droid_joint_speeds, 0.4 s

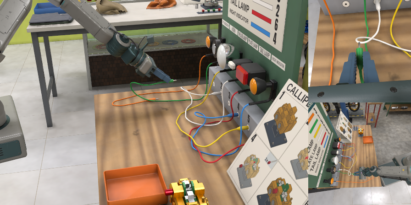R joints -32 42 -43 108 -36 -12 -116, 713 -54 92, 73 -23 -65, -28 -96 2, 10. Torso joints 467. Camera 129 -1277 639, 36 83 -43, 91 -41 -3

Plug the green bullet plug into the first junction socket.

[0.58, 0.24, 0.61, -0.84, -0.32, 0.40, 0.13, 1.00, 0.000]
